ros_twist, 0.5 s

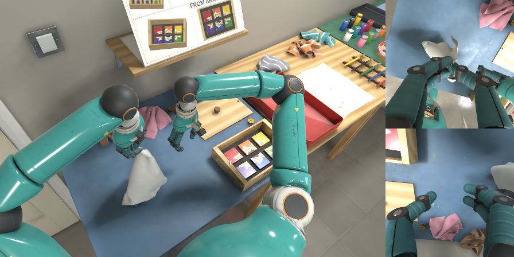R 460 -156 150, 0 0 -100, -17 99 0, 45, tips 0 -31 145, 12 31 146, -12 30 146. L 452 23 264, 21 -8 -97, 38 -91 16, 0, tips 0 6 145, 12 -3 146, -12 -5 146. Base. Camera 33 137 862, 50 -38 -78, -56 -82 3

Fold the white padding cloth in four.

right_twist: {linear: {x: 0.000, y: 0.000, z: 0.000}, angular: {x: 0.00, y: 0.00, z: 0.00}}
right_gripper: {position: 0.045}
right_thumb: {thumb_x: 0.000, thumb_y: 0.000, thumb_z: 0.000}
right_index: {index_x: 0.000, index_y: 0.000, index_z: 0.000}
right_middle: {middle_x: 0.000, middle_y: 0.000, middle_z: 0.000}
left_twist: {linear: {x: 0.000, y: 0.030, z: -0.089}, angular: {x: 0.03, y: 0.08, z: 0.00}}
left_gripper: {position: 0.000}
left_thumb: {thumb_x: 0.000, thumb_y: 0.000, thumb_z: 0.000}
left_index: {index_x: 0.000, index_y: 0.000, index_z: 0.000}
left_middle: {middle_x: 0.000, middle_y: 0.000, middle_z: 0.000}
cmd_vel: {linear: {x: 0.000, y: 0.000}, angular: {z: 0.000}}
